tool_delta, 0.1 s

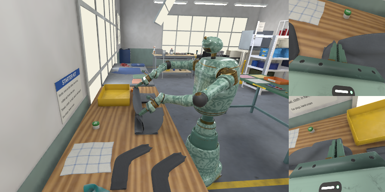R -64 453 1430, -82 57 -7, -8 1 100, 4. L -17 566 1077, -78 62 -6, -7 1 100, 4. Base. Camera 1518, 1 36 93, 100 -2 0

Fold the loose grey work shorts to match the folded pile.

R518500514500500500497 L508500504500500500498 B500500500
